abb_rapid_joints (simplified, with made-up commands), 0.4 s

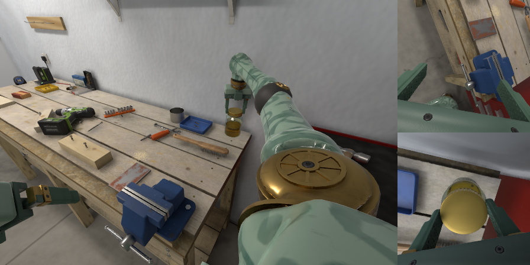R joints 81 78 -53 31 105 -112 52, 336 -797 132, 3 -9 -100, -90 -43 1, 67. L joints 113 18 -91 113 -118 70 -128, 433 -83 229, 30 -49 -82, -55 -79 28, 110. Torso joints 308. Camera 122 -78 502, 41 -72 -56, -87 -50 0
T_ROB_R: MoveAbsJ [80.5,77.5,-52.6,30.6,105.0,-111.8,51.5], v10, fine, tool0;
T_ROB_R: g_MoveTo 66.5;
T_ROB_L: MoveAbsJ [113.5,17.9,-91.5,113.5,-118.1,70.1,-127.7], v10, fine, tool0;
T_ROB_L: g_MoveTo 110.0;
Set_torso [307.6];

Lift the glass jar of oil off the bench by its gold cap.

T_ROB_R: MoveAbsJ [90.0,77.8,-50.1,34.4,103.9,-125.0,60.5], v150, fine, tool0;
T_ROB_R: g_MoveTo 56.7;
T_ROB_L: MoveAbsJ [111.1,19.1,-92.0,113.9,-121.0,65.8,-128.9], v30, fine, tool0;
